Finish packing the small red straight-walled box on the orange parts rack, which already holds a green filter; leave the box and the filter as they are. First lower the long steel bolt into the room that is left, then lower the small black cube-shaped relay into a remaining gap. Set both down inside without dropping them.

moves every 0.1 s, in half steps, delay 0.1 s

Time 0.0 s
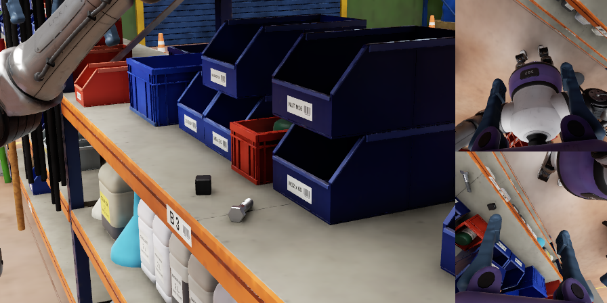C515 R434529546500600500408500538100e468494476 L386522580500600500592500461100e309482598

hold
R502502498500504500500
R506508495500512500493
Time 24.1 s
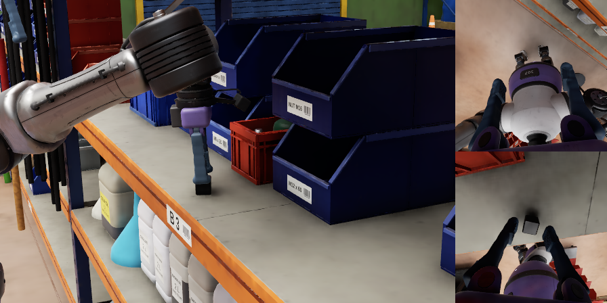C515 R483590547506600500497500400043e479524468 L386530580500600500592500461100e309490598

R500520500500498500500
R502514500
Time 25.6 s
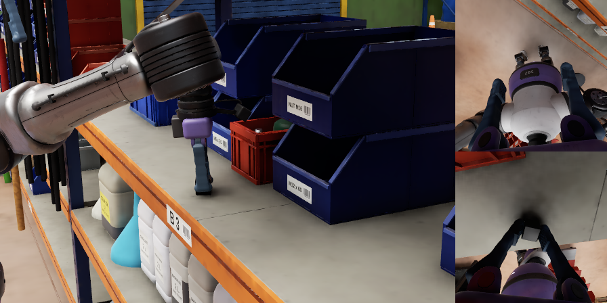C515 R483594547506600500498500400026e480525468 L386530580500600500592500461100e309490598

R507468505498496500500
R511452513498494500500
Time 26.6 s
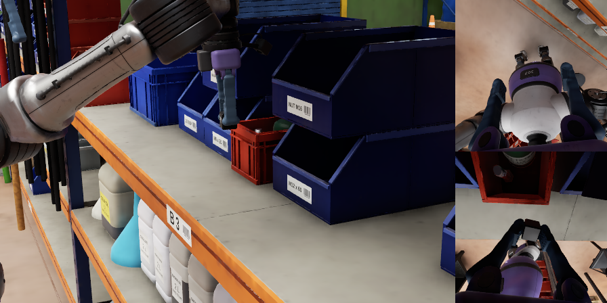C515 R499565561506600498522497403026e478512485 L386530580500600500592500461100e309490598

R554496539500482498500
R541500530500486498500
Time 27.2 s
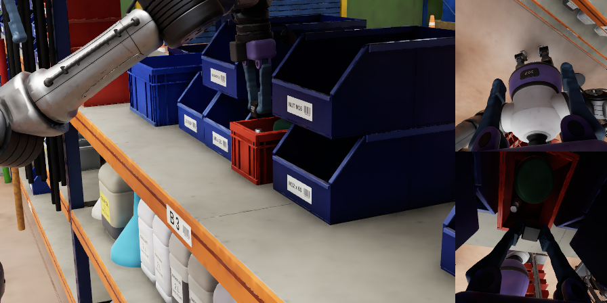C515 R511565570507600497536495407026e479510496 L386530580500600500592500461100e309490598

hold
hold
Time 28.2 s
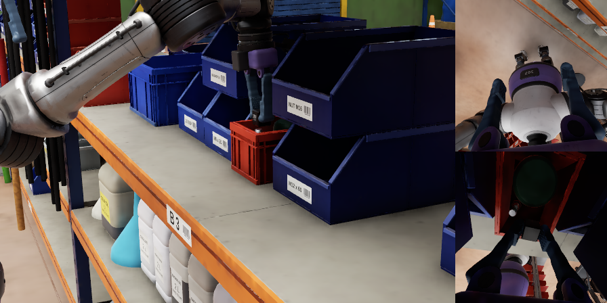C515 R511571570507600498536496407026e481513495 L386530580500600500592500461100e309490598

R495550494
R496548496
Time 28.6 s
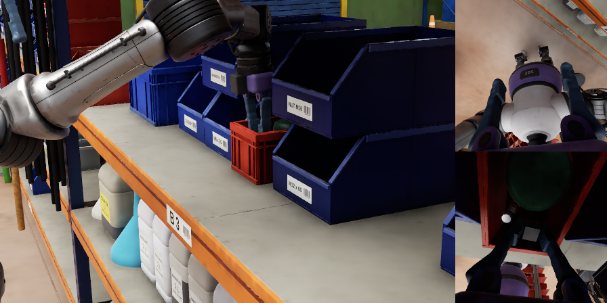C515 R510582569507600498536496407026e482516494 L386530580500600500592500461100e309490598

R496540500e510518501
R496534502
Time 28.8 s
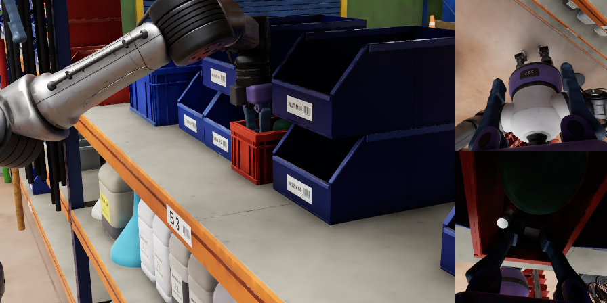C515 R510586569507600498536496407026e483518494 L386530580500600500592500461100e309490598

R498528502
R498522502
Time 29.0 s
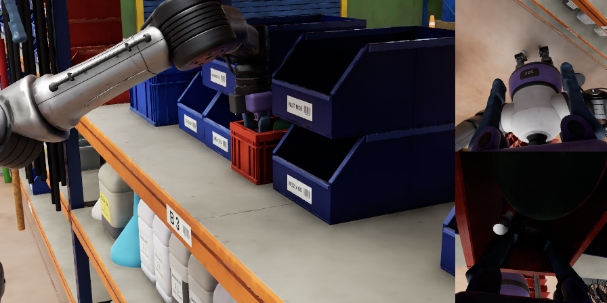C515 R509590569507600498536496407026e484519494 L386530580500600500592500461100e309490598

R498518502
R500512502
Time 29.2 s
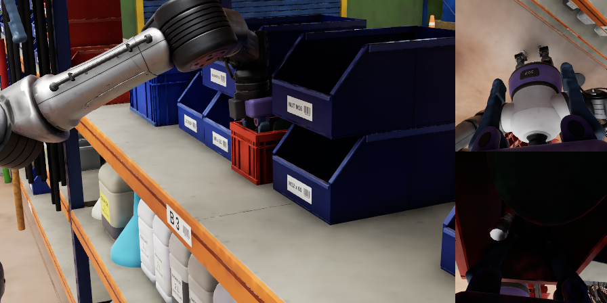C515 R509592569507600498536496407026e484519495 L386530580500600500592500461100e309490598

R500506502
R500502500
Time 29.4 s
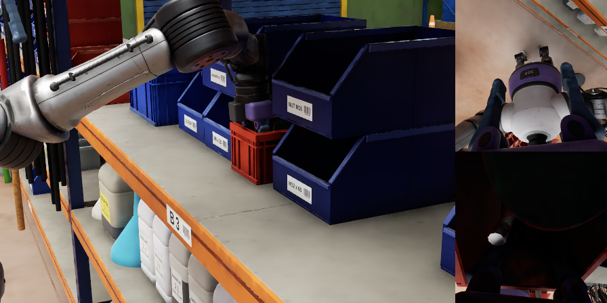C515 R509593569507600498536496407026e484520495 L386530580500600500592500461100e309490598

R500502500
hold
hold
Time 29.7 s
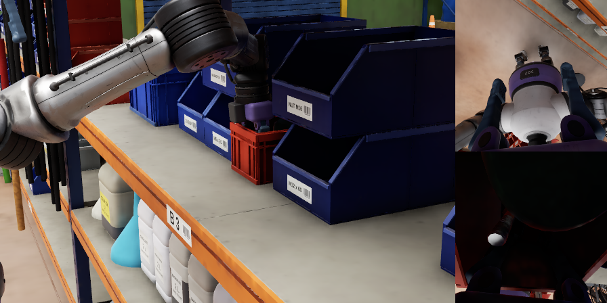C515 R509593569507600498536496407026e484520495 L386530580500600500592500461100e309490598

R500502500500500500510
R500502500500500500506
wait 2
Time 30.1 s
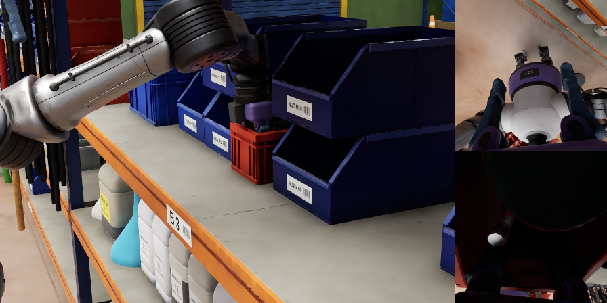C515 R509593569507600499536496407034e484520495 L386530580500600500592500461100e309490598

hold
R500496500
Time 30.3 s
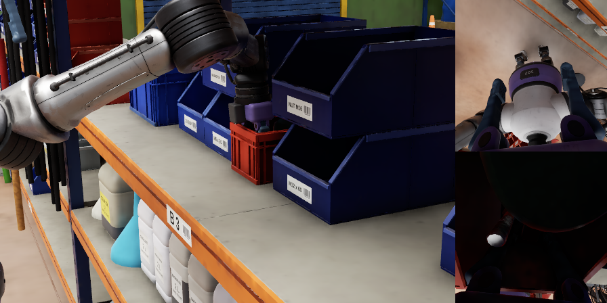C515 R509593569507600499536496407032e484520495 L386530580500600500592500461100e309490598

R500490500
R500482500
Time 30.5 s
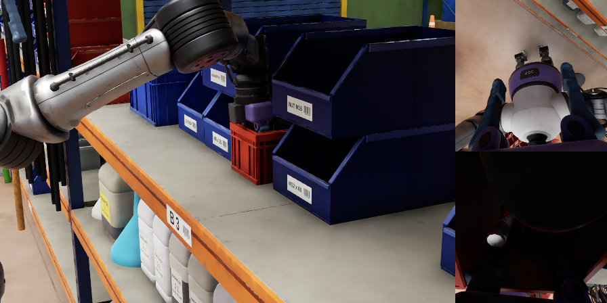C515 R509592569507600498536496407032e484519495 L386530580500600500592500461100e309490598

R502474498
R502464498
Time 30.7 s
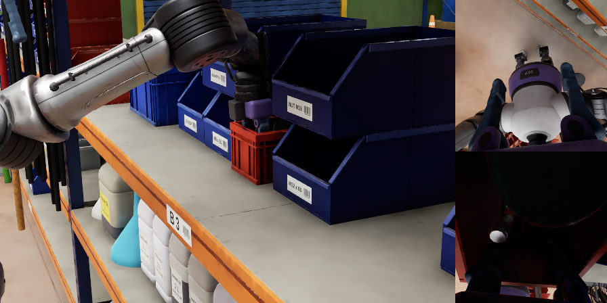C515 R509590569507600498536496407032e484519494 L386530580500600500592500461100e309490598

R502454496
R504444498
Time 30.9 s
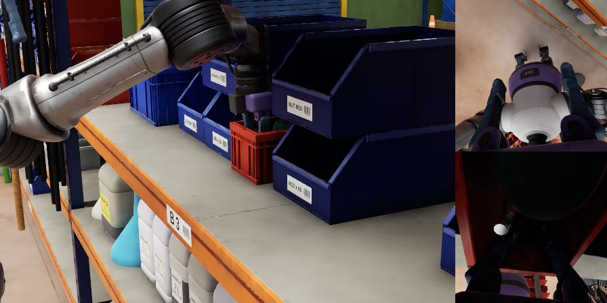C515 R510586569507600499536496407032e483517494 L386530580500600500592500461100e309490598

R504438500500500500504
R498436500500500496500
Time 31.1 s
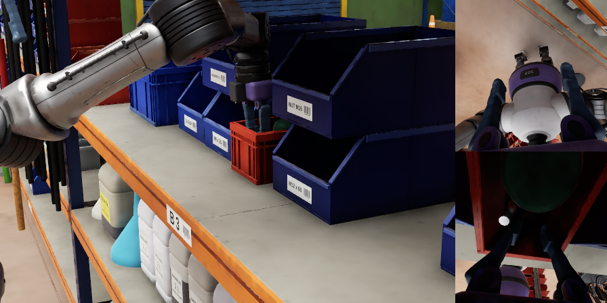C515 R510579569507600499536496407032e482515493 L386530580500600500592500461100e309490598

R492440499501500492515
R480446496507498487500
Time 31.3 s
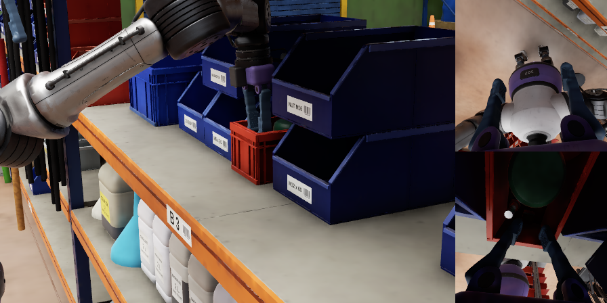C515 R510572569509600499536496407042e480512492 L386530580500600500592500461100e309490598

R471454491510498481514e488494455
R464462485512498475500
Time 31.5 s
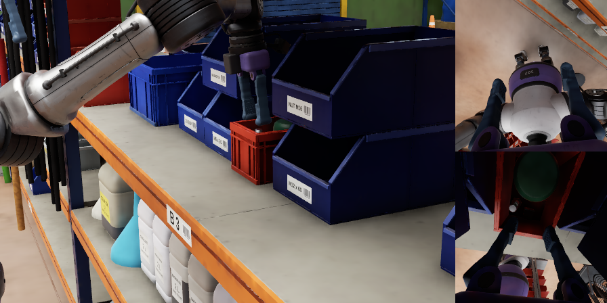C515 R507566568515599503537497407052e479511487 L386530580500600500592500461100e309490598

R460466486513498473513
R458468486514498475500
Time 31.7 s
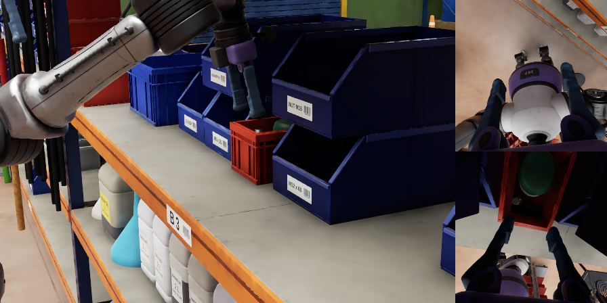C515 R503562566525597508537498407066e477511481 L386530580500600500592500461100e309490598

R461472488512498477505
R471478491510500481500
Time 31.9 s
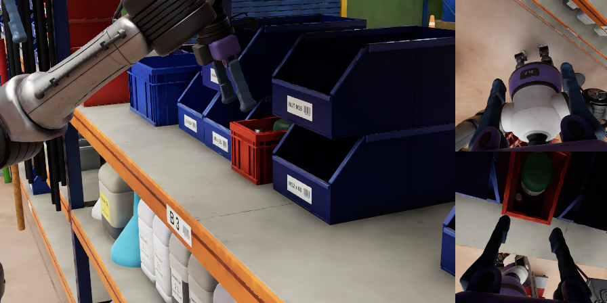C515 R498559565534593513538499407078e475511477 L386530580500600500592500461100e309490598

R481486494507500487500
R490492497
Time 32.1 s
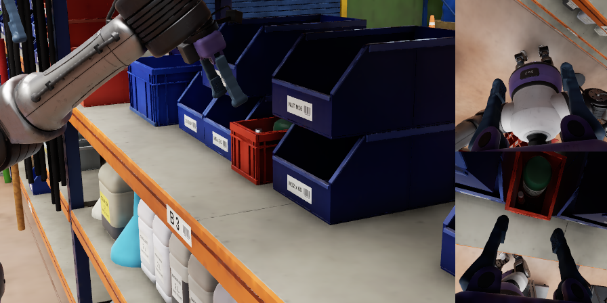C515 R495557564541590517537500407079e474511474 L386530580500600500592500461100e309490598

R496496498500500498500
hold
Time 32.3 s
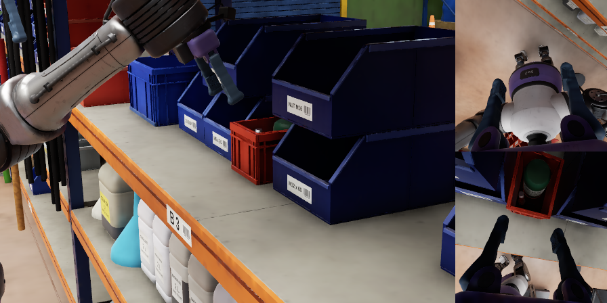C515 R494556564542589517538500407079e474510474 L386530580500600500592500461100e309490598

R500500500
hold
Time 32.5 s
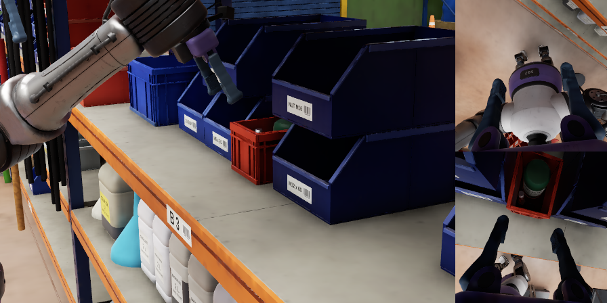C515 R494556563542589517538500407079e474510474 L386530580500600500592500461100e309490598

hold
hold
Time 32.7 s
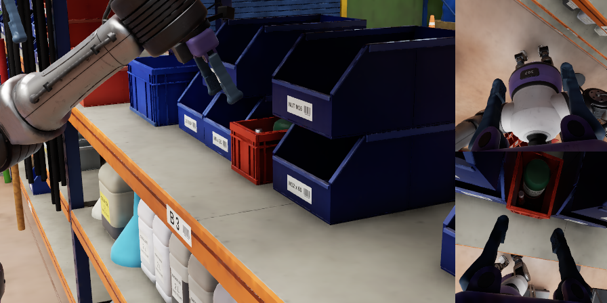C515 R494556564542589517538500407079e474510474 L386530580500600500592500461100e309490598

hold
hold
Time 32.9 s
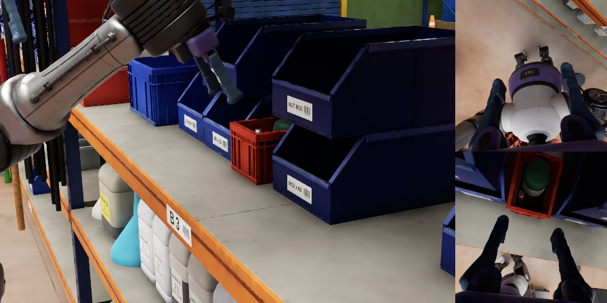C515 R494556564542589517538500407079e474510474 L386530580500600500592500461100e309490598

hold
hold
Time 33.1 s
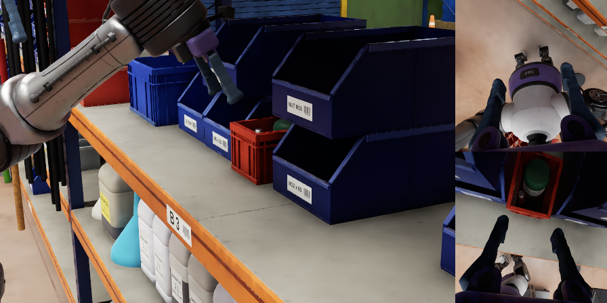C515 R494556564542589517538500407079e474510474 L386530580500600500592500461100e309490598

done
